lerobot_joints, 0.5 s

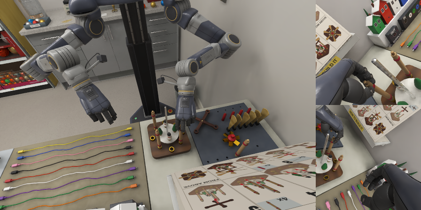R joints 53 76 -71 103 71 -75 14, 512 -171 268, 0 0 -100, 86 51 0, 17, tips 15 31 124, 24 63 126, 6 63 125, -10 40 66, -21 39 60. L joints 43 64 -88 99 35 -60 41, 553 95 160, 14 -2 -99, -93 34 -14, 3, tips 15 -39 124, 25 -56 126, 5 -59 126, -11 -43 56, -22 -42 51. Torso joints 618. Base. Camera 883 -16 708, -65 5 -76, 19 98 -9
{"right_j1.pos": 53.4, "right_j2.pos": 76.0, "right_j3.pos": -71.3, "right_j4.pos": 102.9, "right_j5.pos": 70.6, "right_j6.pos": -74.9, "right_j7.pos": 14.3, "right_grip.pos": 17, "right_thumb_x.pos": 15.2, "right_thumb_y.pos": 31.1, "right_thumb_z.pos": 124.3, "right_index_x.pos": 23.8, "right_index_y.pos": 63.1, "right_index_z.pos": 125.5, "right_middle_x.pos": 5.7, "right_middle_y.pos": 62.6, "right_middle_z.pos": 124.9, "right_ring_x.pos": -9.8, "right_ring_y.pos": 40.3, "right_ring_z.pos": 66.0, "right_little_x.pos": -21.4, "right_little_y.pos": 38.8, "right_little_z.pos": 59.5, "left_j1.pos": 42.7, "left_j2.pos": 63.9, "left_j3.pos": -88.2, "left_j4.pos": 99.2, "left_j5.pos": 35.1, "left_j6.pos": -60.1, "left_j7.pos": 40.9, "left_grip.pos": 4, "left_thumb_x.pos": 14.6, "left_thumb_y.pos": -39.1, "left_thumb_z.pos": 123.6, "left_index_x.pos": 25.2, "left_index_y.pos": -56.2, "left_index_z.pos": 125.8, "left_middle_x.pos": 4.7, "left_middle_y.pos": -58.8, "left_middle_z.pos": 125.7, "left_ring_x.pos": -10.5, "left_ring_y.pos": -43.1, "left_ring_z.pos": 55.8, "left_little_x.pos": -22.2, "left_little_y.pos": -42.0, "left_little_z.pos": 51.1, "t1.pos": 617.6, "forward.pos": 0.0, "left.pos": 0.0, "turn_left.pos": 0.0}

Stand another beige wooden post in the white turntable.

{"right_j1.pos": 53.2, "right_j2.pos": 76.0, "right_j3.pos": -71.3, "right_j4.pos": 102.5, "right_j5.pos": 70.7, "right_j6.pos": -74.9, "right_j7.pos": 14.1, "right_grip.pos": 17, "right_thumb_x.pos": 15.3, "right_thumb_y.pos": 30.9, "right_thumb_z.pos": 124.3, "right_index_x.pos": 23.8, "right_index_y.pos": 63.1, "right_index_z.pos": 125.5, "right_middle_x.pos": 5.7, "right_middle_y.pos": 62.5, "right_middle_z.pos": 124.9, "right_ring_x.pos": -9.9, "right_ring_y.pos": 40.3, "right_ring_z.pos": 66.1, "right_little_x.pos": -21.0, "right_little_y.pos": 39.2, "right_little_z.pos": 59.5, "left_j1.pos": 42.9, "left_j2.pos": 62.3, "left_j3.pos": -89.5, "left_j4.pos": 97.9, "left_j5.pos": 33.9, "left_j6.pos": -58.8, "left_j7.pos": 40.6, "left_grip.pos": 0, "left_thumb_x.pos": 17.8, "left_thumb_y.pos": -56.7, "left_thumb_z.pos": 117.0, "left_index_x.pos": 21.5, "left_index_y.pos": -45.5, "left_index_z.pos": 121.7, "left_middle_x.pos": 5.2, "left_middle_y.pos": -48.0, "left_middle_z.pos": 120.7, "left_ring_x.pos": -10.7, "left_ring_y.pos": -43.4, "left_ring_z.pos": 55.5, "left_little_x.pos": -21.8, "left_little_y.pos": -42.0, "left_little_z.pos": 51.2, "t1.pos": 616.9, "forward.pos": -0.2, "left.pos": -0.1, "turn_left.pos": 0.0}
